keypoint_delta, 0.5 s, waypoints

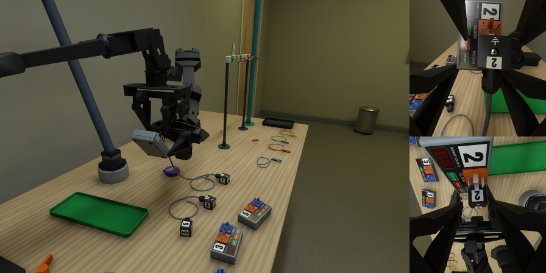R -116 190 546, 1 100 0, -94 1 35, 44. L -110 248 530, -33 23 -92, -94 0 34, 54. Camera 440, 0 36 93, 100 -1 0

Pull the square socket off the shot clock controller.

R499516500505500498496500501 L500500500504500499496500502
